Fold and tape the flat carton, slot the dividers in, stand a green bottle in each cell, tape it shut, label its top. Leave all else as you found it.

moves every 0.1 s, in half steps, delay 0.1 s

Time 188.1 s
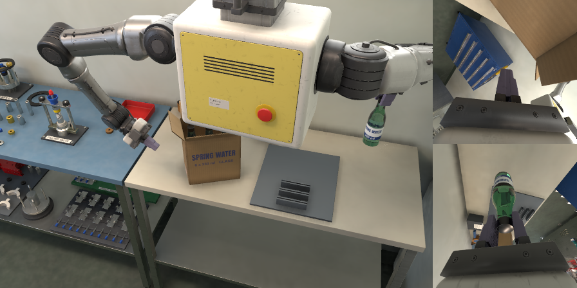C541 R640711545485599498515500401029e663631475 L441739523578553467562431536000e382639524

R502462500e500464500 L502466500e500466500
R500460502e500464500 L502464500e500464500
R500462500e500464500 L500466502e500466498
R500470500e498466502 L500472500e502472498
R502480500e498474502 L500484500e502482498
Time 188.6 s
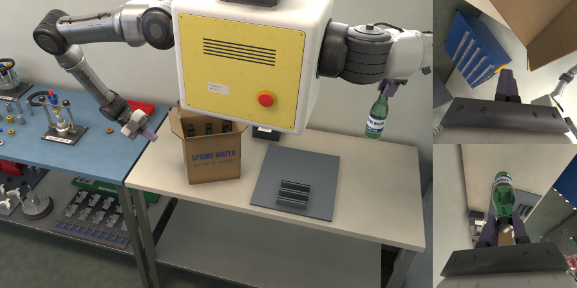C541 R640702545485599498515500401029e663621475 L441730523578553467562431536000e382629524

hold
L502500500
hold
hold
hold
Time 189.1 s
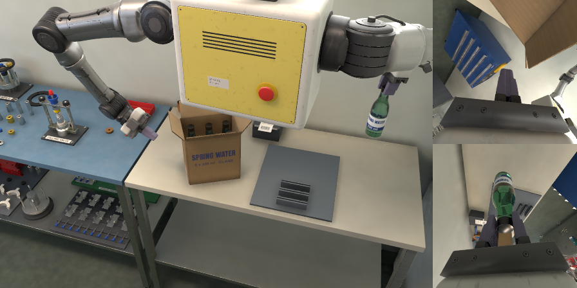C541 R640701545485599498515500401029e663618475 L441729523578553467562431536000e382627524

R500440500
R496390502
R486382503
R464406497500496500500
R434436493500486502500e499468508
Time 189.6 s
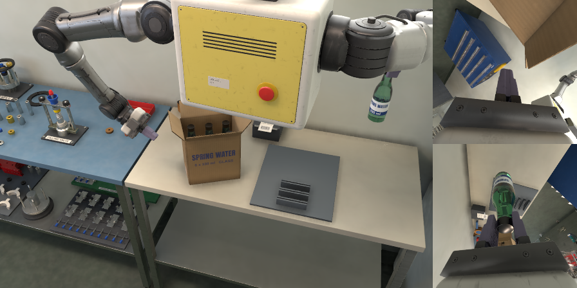C541 R637681545485599497515500401029e665611472 L441729523578553467562431536000e382627524

R408462493502478502500
R386484492500474500500
R378494489500474500500
R374496491500474502500e475502560
R374496489500474502500e467500572
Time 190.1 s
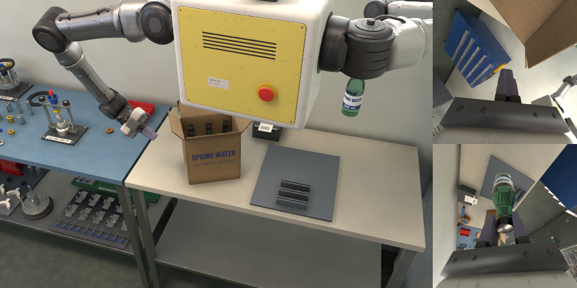C541 R605674542486599494539500408029e661607483 L441729523578553467562431536000e382627524

R376496489500474500500e458500579
R376496489500476500500e454506579
R376496489500476502500e444504584 L500498500
R374498489500474502500
R376496489500474500500
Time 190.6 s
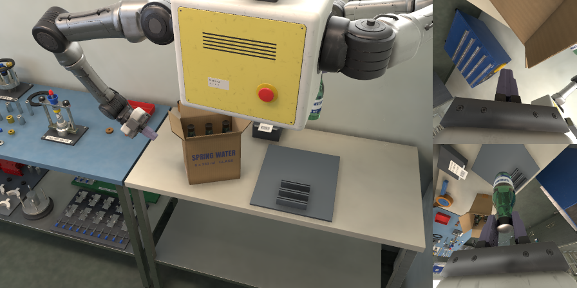C541 R574675539487599491558500418029e650608501 L441729523578553467562431536000e382627524

R376494491500474500500
R376496491500474500500
R376498489500474502500e398508575
R374498489500474502500e393506568
R384496491500478500500e396508556
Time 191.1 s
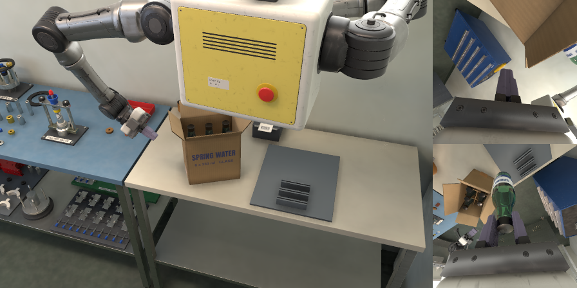C541 R540674536490599488576500435029e626611523 L441728523578553467562431536000e382627524

R430496493500486500500e436506531
R478496498e481500509
R502496502e500498500
Re500496500
hold
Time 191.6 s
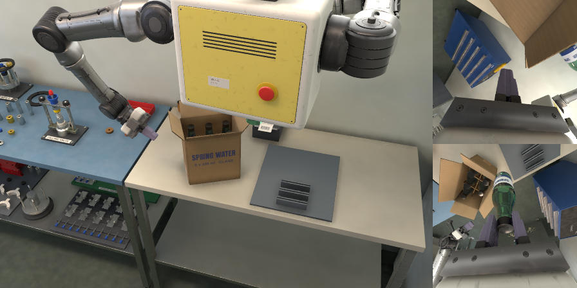C541 R527674534491599487582500442029e611612531 L441728523578553467562431536000e382627524

hold
R502496500 B499504495
B499512487
B498520478
B497528470
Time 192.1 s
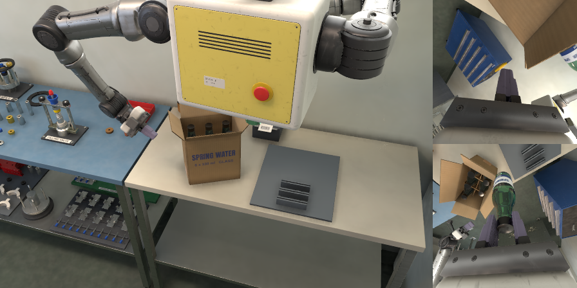C541 R526674535491599487580500440029e610612530 L440729526577553465563431535000e381627527

B496536462
B493544454
B491550448
B488555442
B484559438
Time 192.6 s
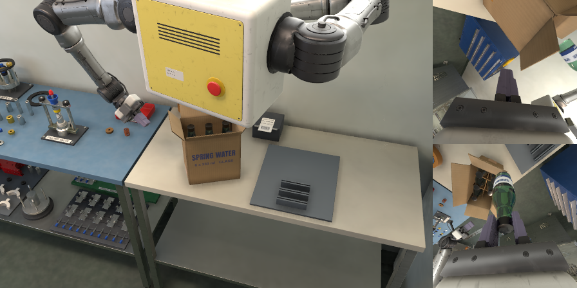C541 R517674539489599489569500427029e600612520 L430729544570553453568431524000e373627553

B481562434
B477563432
B473562431
B470561432
B467558433
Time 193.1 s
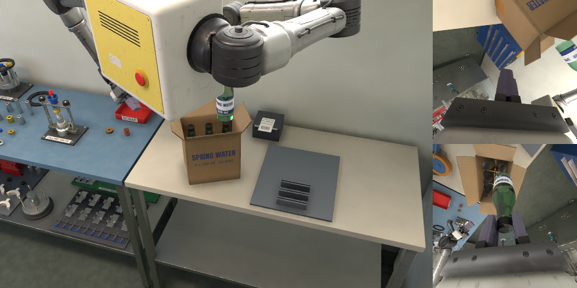C541 R498674541486599493546500411029e571612499 L416729570554553435572431504000e364627598

B466554436
B466549440
B466542444
B468536450
B472530457
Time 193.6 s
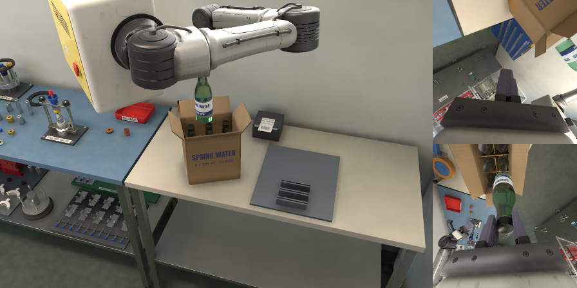C541 R481674538485599496525500403029e542612481 L407729585538553424571431487000e363627624

B477524464
B482518472
B487511481
B493505491
hold
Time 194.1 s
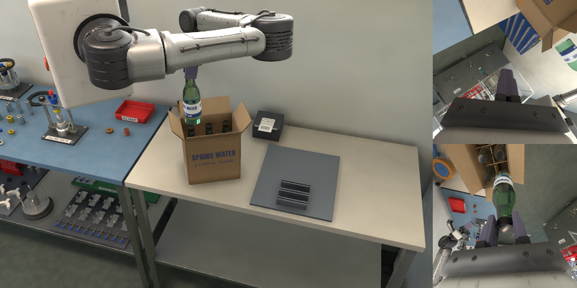C541 R473674536484599498516500401029e530612474 L405728590531553421569431481000e364627633

hold
hold
hold
hold
R496536502
R492574503
